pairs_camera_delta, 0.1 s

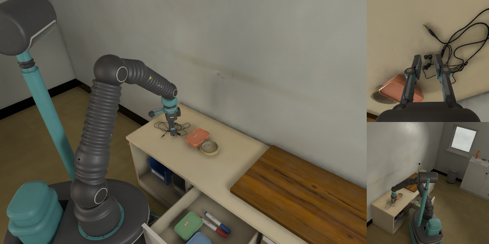R -57 42 1335, 4 79 61, -22 -59 77, 26. Camera 1282, -4 -79 -61

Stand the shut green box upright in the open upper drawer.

position x=+0 y=+7 z=+6 rotation rx=-0.1 ry=+0.1 rz=+0.1
